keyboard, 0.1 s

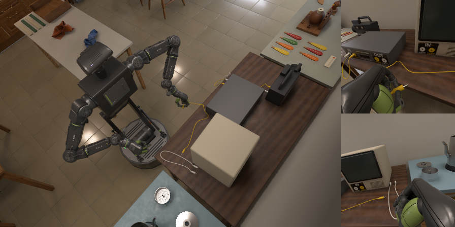R -330 1349 516, 69 64 35, 54 -13 -83, 0, tips 21 44 80, 17 48 124, 6 44 75, -10 41 66, -22 39 60. L -102 1416 825, -1 88 -47, -100 -1 0, 0, tips 17 -37 105, 19 -57 107, 7 -45 63, -10 -43 56, -22 -42 50. Base. Camera 1501, -12 87 48, 99 14 0

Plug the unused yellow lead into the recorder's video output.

L> d8 r4 w23 q5
